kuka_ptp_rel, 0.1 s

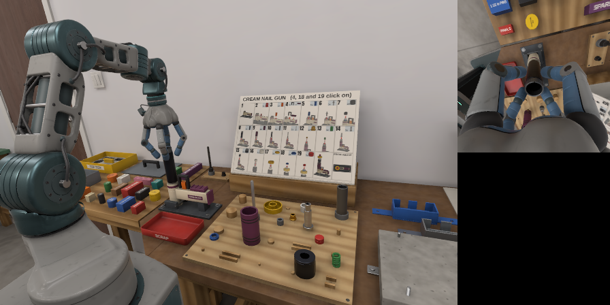R joints -64 63 21 88 0 71 65, 542 162 191, 0 0 -100, 45 -89 0, 45, tips 0 -32 157, 32 0 157, 0 32 158, -32 0 157. Torso joints 569. Base. Camera -156 -351 446, 88 37 -31, 35 -93 -11

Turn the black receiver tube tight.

PTP_REL {A1 1.01, A2 -1.23, A3 -0.47, A4 0.71, A5 -0.11, A6 -0.23, A7 -10.82}
GRIP(45.2)
